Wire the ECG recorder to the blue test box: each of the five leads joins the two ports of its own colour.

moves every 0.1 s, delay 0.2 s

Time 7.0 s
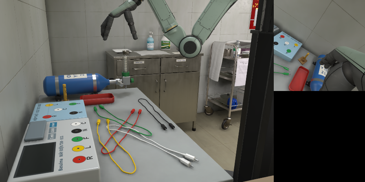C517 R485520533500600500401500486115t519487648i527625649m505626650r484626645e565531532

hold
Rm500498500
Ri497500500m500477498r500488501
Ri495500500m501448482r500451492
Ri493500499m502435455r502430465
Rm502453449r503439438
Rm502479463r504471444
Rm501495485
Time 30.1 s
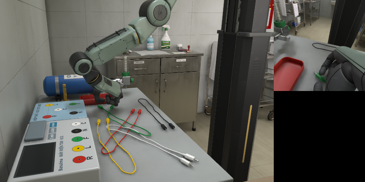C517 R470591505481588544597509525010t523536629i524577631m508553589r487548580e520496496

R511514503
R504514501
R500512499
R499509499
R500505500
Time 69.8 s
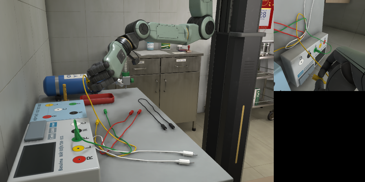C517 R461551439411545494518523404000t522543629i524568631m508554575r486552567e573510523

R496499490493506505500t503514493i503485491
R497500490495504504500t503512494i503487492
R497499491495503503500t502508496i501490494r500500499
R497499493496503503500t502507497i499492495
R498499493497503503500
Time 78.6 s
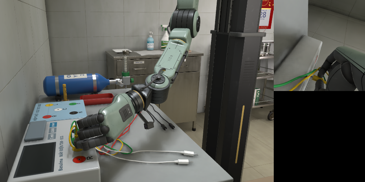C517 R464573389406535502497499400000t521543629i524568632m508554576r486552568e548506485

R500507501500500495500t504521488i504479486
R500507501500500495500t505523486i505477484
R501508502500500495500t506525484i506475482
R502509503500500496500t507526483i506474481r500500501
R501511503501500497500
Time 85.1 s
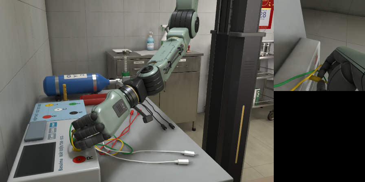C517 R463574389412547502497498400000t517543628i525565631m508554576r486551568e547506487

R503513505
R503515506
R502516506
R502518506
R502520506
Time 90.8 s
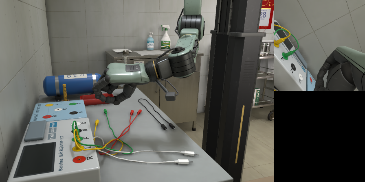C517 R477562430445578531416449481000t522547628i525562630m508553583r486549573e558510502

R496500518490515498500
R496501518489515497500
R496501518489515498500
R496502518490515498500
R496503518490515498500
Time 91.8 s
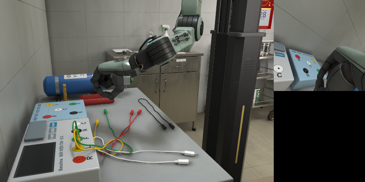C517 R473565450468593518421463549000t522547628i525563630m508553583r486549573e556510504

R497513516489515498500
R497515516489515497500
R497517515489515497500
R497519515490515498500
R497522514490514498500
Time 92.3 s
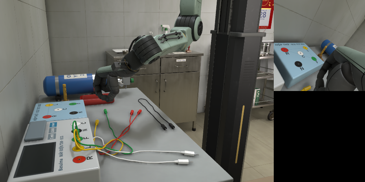C517 R472573459476597506439480576000t522547628i525563630m508553583r486549573e555510505

R498527512489514498500
R499527510491513498500
R499525506494509499500
R500518503496505500500
R500508502
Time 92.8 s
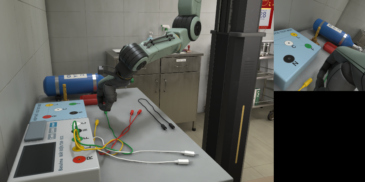C517 R471586465479598493461498592000t522547628i525563630m508553583r486549573e553510504

R500501501
hold
hold
hold
hold
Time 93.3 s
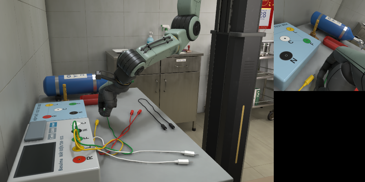C517 R471590465479597492463500593000t522547628i525563630m508553583r486549573e553510505

R501499501
hold
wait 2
R500512500500502499500
R500522500500503499500
R500520500500502500500
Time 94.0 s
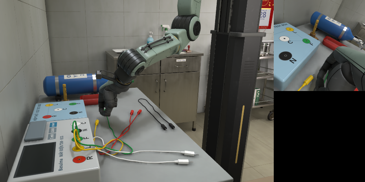C517 R471590466479597492463500593000t522547628i525563630m508553583r486549573e552510504

R502513499
R512506501
R521501502
R526500503
R526500502t501506497i501494497r500500501
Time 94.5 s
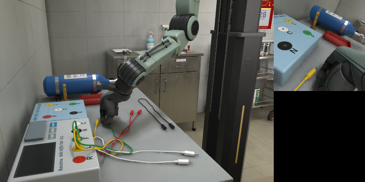C517 R474598466479597492466500594000t522547628i525563630m508553583r486549573e553510504

R526501502t502515492i503485491r500501500
R523499502t504523485i505478484m500500498r500501498
R511491501t504524485i505478484m500500496r500501497
R496483500t504524484r500501497
R478486497t504525484m500500497r500501497
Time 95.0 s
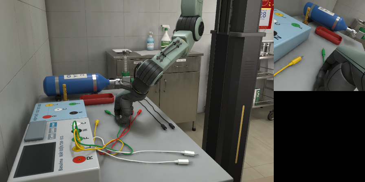C517 R488597467479597492466500594000t522548628i526560629m508553582r486550572e559511511

R466493496i505478484m500501497r500501497
R462496495t503517489i503486490m500501497r500501497
R462496495t502511493i502491494m500501497r500501497
R463495496t502508494i502494495m500501497r500501497
R465496497i502495496m500501497r500501497
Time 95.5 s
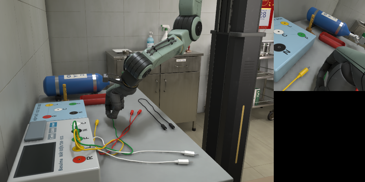C517 R473592465479598492466501594000t522549628i526561630m508554576r486552567e552510503

R474500498t501504497i501498498m500501497
R485504498t500499500i499502501m500501497r500501498
R494503499t500498500i499503501m500500502r500500502
Rm500499506r500499505
Rm500498508r500498506
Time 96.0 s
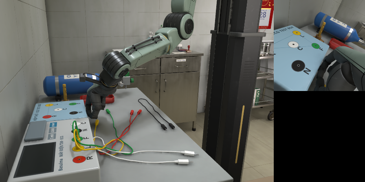C517 R459592464479598492466500594000t522548628i527563630m508555572r487552564e544508497

Rt501509495i501492495m500498506r500498506
R500502500t503518489i503483489m500499503r500499503
R500508500t504522485i504480485m500500499r500500499
R499513499t503517489i503485489m500500497r500501497
R500513500t503512492i504489492m500500497
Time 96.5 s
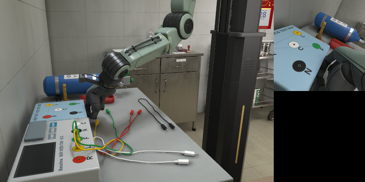C517 R459592464479597492466500594000t521549626i526562628m508553580r487550572e543508497

R502510501500501500500t502507495i503493495m500500497r500501497
R511506501500506500500t501503498i502497498m500501497r500501497
R521502502500510500500t501498500i501502501m500501497
R525499502500513500500t500495501i497505502r500501498
R527500503500514500500i498504502m500500502r500500502
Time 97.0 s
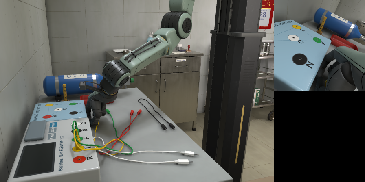C517 R462598464478597494472500596000t522549626i529562628m508553575r486552567e543507495

R526500503500513499500t500501499i500499499m500499505r500499504
R524500503500512499500t502513493i502487492m500499506r500498505
R513496502500508499500t504522487i504479485m500500503
R502490501t504519489i505483488m500501498r500501498
R497483500t503514492i504487492m500500497r500501497
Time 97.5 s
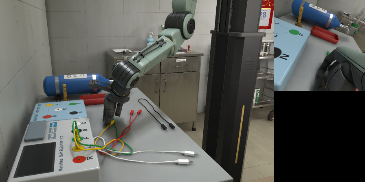C517 R476598466477597499495500600000t522548625i526562628m508553579r487551570e546508496

R498480500t502510495i503491495m500500497
R500486500t501505497i503495497m500501497r500501497
Rt501500500i502500500m500501497
Rt500496501i501504502m500501497r500501497
Rt499495501i498505502m500501500r500500501
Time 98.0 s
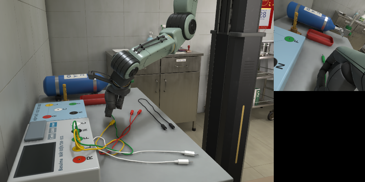C517 R475590466478598499496500600000t522549625i527562628m508554575r486552566e547509498

R500499500i499503502m500500503r500499503
R503491500t500496501i499504501m500499506r500498505
R506483501500498500500t500492502i498509501m500497509r500498506
R507483502500492496500t500490502i498512500m500497510r500496509
R507486502500487493500i498510500m500499509r500497508
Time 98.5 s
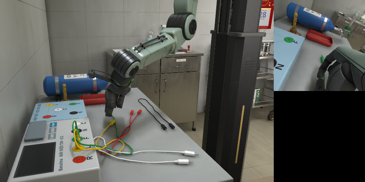C517 R476587466478598499496500600000t521543627i526568631m508554578r487551569e549509499

R506489502500484491500i499504500m500501506r500499507
R505491501499483491500
R505493501499484491500t501500500
R506495502500484491500t501501500i500499500
R505495501499484492500
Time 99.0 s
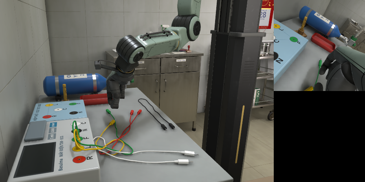C517 R480580467493600494469504595012t521534628i524578631m508553589r487548579e555510506

R505496501499484492500
R506497501500484491500
R506498501500484491500t500501501i499499500
R506499501499484491500
R506499500499484491500t500501500i500499500
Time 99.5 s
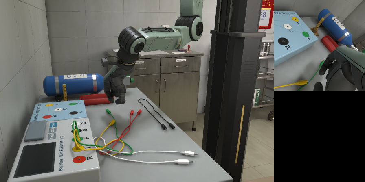C517 R485578467513599494443512581011t522535628i524578631m508553589r487548580e558511510

R505499500499484492500
R506500501499484492500
R506501501500483491500
R506501500500484491500
R506500500499484491500
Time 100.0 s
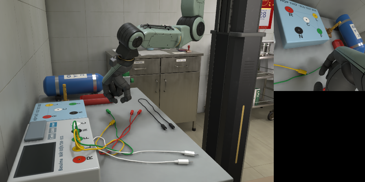C517 R489578468530595499423525559009t522536629i524577631m508553589r487548580e560511512

R506500500499484491500
R506501500499484491500
R507501500499484491500
R507501500500484491500
R507500500500484491500
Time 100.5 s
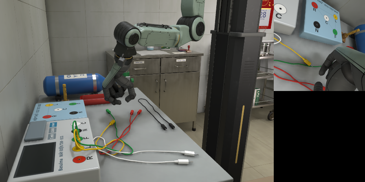C517 R493578468545589510414540533009t522536629i524577631m508553589r487548580e559511512

R507500500499484492500
R508501499499484492500
R509501500499484491500
R509500500499484491500
R510500499499484491500
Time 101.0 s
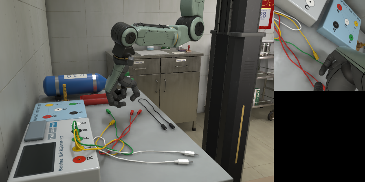C517 R498578469554581525416554505009t522536629i524577631m508553589r487548580e558511511

R512501499500484491500
R514501501500488493500
R514500502499492496500
R509500501499496498500
R503500500
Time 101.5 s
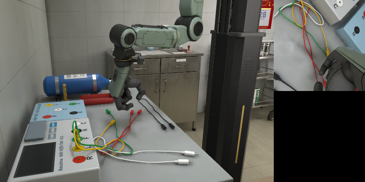C517 R504578469556573540427566483009t522536629i524577631m508553589r487548580e558511512

hold
hold
R500500500 B504500500
B515500500
B528500500
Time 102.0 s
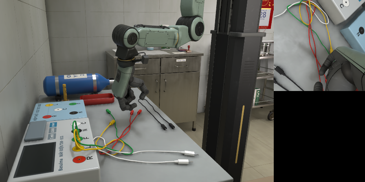C517 R505578469556572541428567481009t522536629i524577631m508553589r487548580e558511512

B537500500
B536500500
B526500500
B511500500
hold
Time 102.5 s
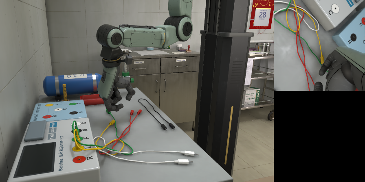C517 R488578467556572540428567481009t522536629i524577631m508553589r487548580e542511509

hold
hold
hold
hold
hold
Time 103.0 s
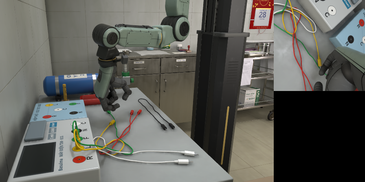C517 R489578467556572540428567481009t522536629i524577631m508553589r487548580e542511509

hold
hold
hold
R489501498500499499500
R481500496499498499500
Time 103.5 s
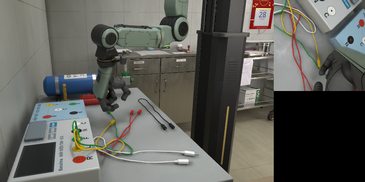C517 R489578467556572540428567481009t522536629i524577631m508553589r487548580e542511509

R483499496497493497500
R490500497495487495500
R494500498493484494500
R495500499493484494500
R495500499493484494500
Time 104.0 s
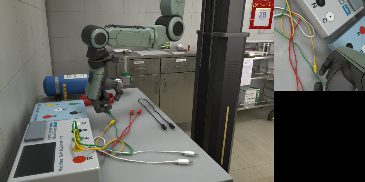C517 R482578465555571544436570467009t522536629i524577631m508553589r487548580e535510505

R495500498493484494500
R496501498493484494500
R497501499493485494500
R497501499493485494500
R497502499493484494500
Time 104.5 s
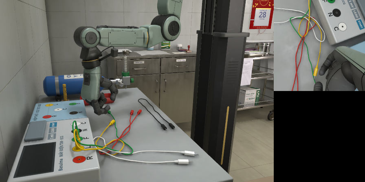C517 R479578465548571551459570441009t522536629i524577631m508553589r487548580e531510503

R497502499493484494500
R497502499493485494500
R498503499493485494500
R499503499493484494500
R499502500493484494500
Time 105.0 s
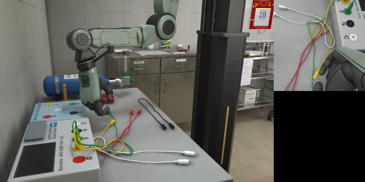C517 R477579465540573555488563424009t522536629i524577631m508553589r487548580e526509501

R499503500493485494500
R499503499493485494500
R499503500493484494500
R499503500494484494500
R499503500494485494500
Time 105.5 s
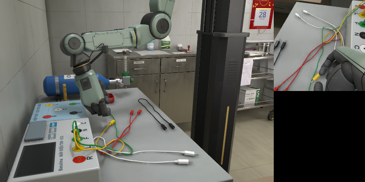C517 R476581464532577555520552417009t522536629i524577631m508553589r487548580e520507499

R500503500493485494500
R500504500493484494500
R500504500493484494500
R500503500493485494500
R500504501494485494500
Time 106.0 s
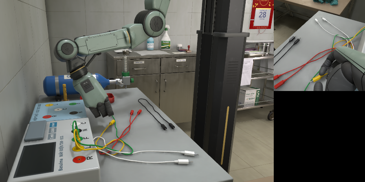C517 R476584464524581554550537422009t522536629i524577631m508553589r487548580e514505495

R500504501494484494500
R500504500493484493500
R500505500493484493500
R500506500493484494500
R500506500494485495500
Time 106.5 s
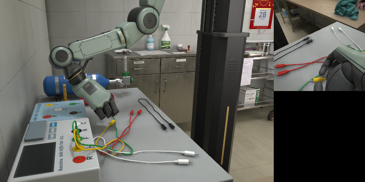C517 R475586464518585549576520438009t522536629i524577631m508553589r487548580e507501491

R500508500496490496500
R500509500497495498500
R499506501498498499500
hold
R500500500
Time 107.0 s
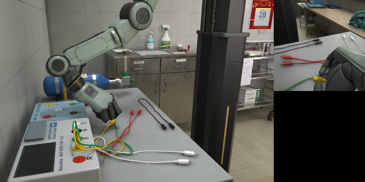C517 R475591464515588545588509453009t522536629i524577631m508553589r487548580e502498487

hold
R502501499500498500500
R508505497500492500500
R513510495500487500500
R510514496501491500500
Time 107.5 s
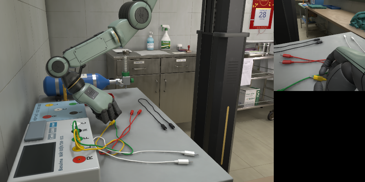C517 R476591464514588545589508455009t522536629i524577631m508553589r487548580e502498486

R503514498
R499512499
R499509500499500500500
R499505500
hold
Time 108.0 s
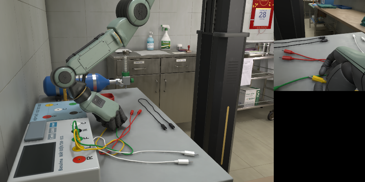C517 R479598463510587547593508465009t522536629i524576630m508553589r487548580e498494480

Ri499501502
hold
Ri498502502
Ri498502503
Rt500501500i499502502
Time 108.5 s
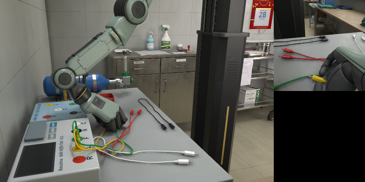C517 R479598463510588547594508466009t522536629i524576629m508553589r487548580e498494480

Rt500505500
hold
hold
hold
hold
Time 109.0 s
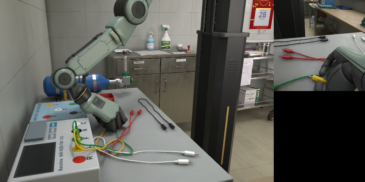C517 R479598463510588547594508466005t522540628i524576629m508553589r487548580e498494480

Rt500501500
hold
Rt500502500
Rt500503500
hold
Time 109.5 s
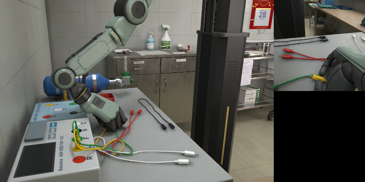C517 R479598463510588547594508466003t522542629i524576629m508553589r487548580e498494480

Rt500503500
hold
Rt500502500
Rt500502500
Rt500503500
